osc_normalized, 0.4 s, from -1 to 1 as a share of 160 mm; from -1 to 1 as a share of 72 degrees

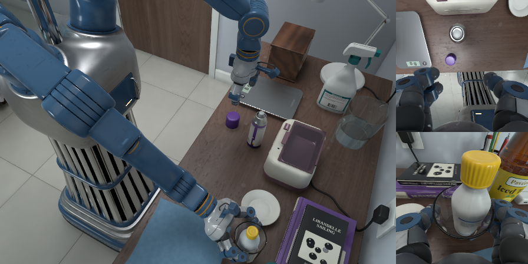R 709 -199 871, 91 -4 -42, -4 -100 0, 70, tips 0 -46 116, 16 47 117, -15 46 117. L 539 128 1026, 0 0 -100, 1 -100 0, 67, tips 0 46 116, 15 -45 117, -15 -44 117. Camera 721 -500 1631, -28 56 -78, 88 47 1

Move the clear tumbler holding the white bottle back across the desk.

[0.000, 0.000, 0.000, 0.000, 0.000, 0.000, -0.22, 0.000, -0.121, 0.028, 0.005, 0.121, 0.018, -0.003, 0.107, 0.018, -0.048, 0.139, -0.165, 0.055, -0.050, 0.025, -0.18, 0.000, 0.000, 0.000, 0.000, 0.000, 0.000, 0.000, 0.000, 0.000]
